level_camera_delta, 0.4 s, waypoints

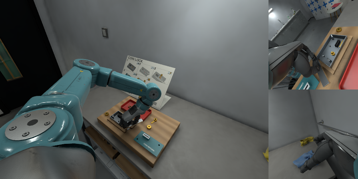R 443 342 -105, -16 53 83, 97 -6 22, 96, tips 15 -12 123, 21 106 124, 4 106 125. L -21 485 394, 0 100 6, 89 -3 45, 7, tips 18 -31 107, 18 -61 108, 7 -45 62. Base. Head 55 34. Camera 569, 0 55 83, 100 0 0

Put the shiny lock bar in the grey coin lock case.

R499500500 L488500510505533499493t500490494i502509495m500501501 B500500500 E500500
